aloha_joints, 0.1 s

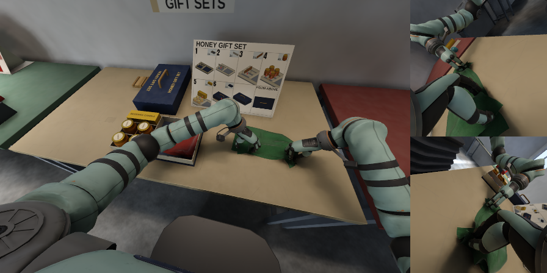R joints 32 43 -9 100 116 -111 -20, 467 -234 21, 0 0 -100, 7 100 0, 0, tips 13 27 105, 17 40 105, 2 39 105. L joints 61 20 -46 85 96 -86 -10, 475 -61 18, 0 0 -100, 7 100 0, 47, tips 13 -10 104, 18 -69 105, 3 -69 105. Torso joints 201. Base. Camera 163 17 511, 56 16 -81, 22 -97 -4
[1.063, 0.342, -0.794, 1.482, 1.680, -1.508, -0.174, 0.58, 0.013, -0.010, 0.104, 0.018, -0.069, 0.105, 0.003, -0.069, 0.105, 0.562, 0.743, -0.162, 1.743, 2.022, -1.938, -0.343, 0.00, 0.013, 0.027, 0.105, 0.017, 0.040, 0.105, 0.002, 0.039, 0.105, 0.201, 0.000, 0.000, 0.000]

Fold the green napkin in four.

[1.059, 0.353, -0.792, 1.492, 1.686, -1.512, -0.174, 0.57, 0.013, -0.010, 0.104, 0.018, -0.069, 0.105, 0.003, -0.069, 0.105, 0.562, 0.742, -0.162, 1.743, 2.022, -1.938, -0.344, 0.00, 0.015, 0.048, 0.097, 0.016, 0.027, 0.099, 0.004, 0.034, 0.102, 0.201, 0.000, 0.000, 0.000]
